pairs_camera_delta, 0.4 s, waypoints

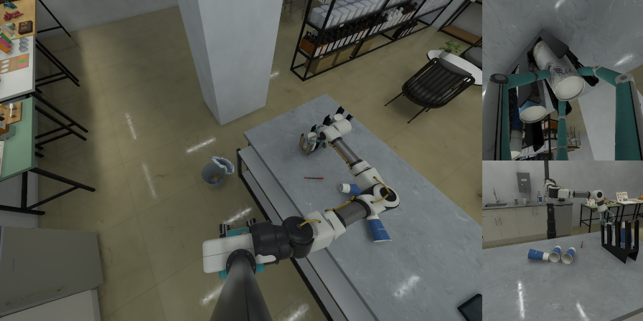R 501 -159 1116, -3 2 100, -73 -69 0, 59, tips 0 -32 198, 33 18 199, -33 18 199. Base. Head -9 63. Camera 2039, -1 -45 -89

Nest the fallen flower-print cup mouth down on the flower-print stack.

position x=+0 y=+0 z=+3 rotation rx=+0.0 ry=+0.1 rz=+0.0 grip=+13 thumb thumb_x=+0 thumb_y=-9 thumb_z=+0 index index_x=+4 index_y=+4 index_z=-1 middle middle_x=-5 middle_y=+4 middle_z=-1 | base forward=+0 left=+0 turn_left=+0.0 | head pan=+0.0 tilt=-0.1
